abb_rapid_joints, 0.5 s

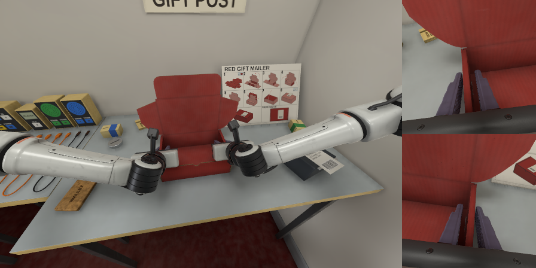R joints 101 39 -124 125 -159 71 -70, 550 -156 33, 83 1 -56, 2 -100 0, 26. L joints 96 25 -116 120 -154 81 -68, 546 81 34, 83 0 -56, 0 -100 0, 25. Torso joints 253. Base. Head -9 40. Camera 152 -12 432, 76 -11 -64, -15 -99 0
T_ROB_R: MoveAbsJ [101.3,39.2,-123.9,125.4,-159.0,71.2,-69.7], vmax, fine, tool0;
T_ROB_R: g_MoveTo 25.5;
T_ROB_L: MoveAbsJ [96.1,25.2,-116.2,119.9,-153.6,80.9,-67.8], vmax, fine, tool0;
T_ROB_L: g_MoveTo 25.5;
Set_torso [252.7];
Set_base [0.0,0.0,0.0];
Set_head [-8.5,40.1];

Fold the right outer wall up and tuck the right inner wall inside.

T_ROB_R: MoveAbsJ [109.0,40.8,-120.3,127.3,-142.2,70.1,-77.3], vmax, fine, tool0;
T_ROB_L: MoveAbsJ [102.2,27.5,-110.4,121.6,-138.1,80.2,-74.6], vmax, fine, tool0;
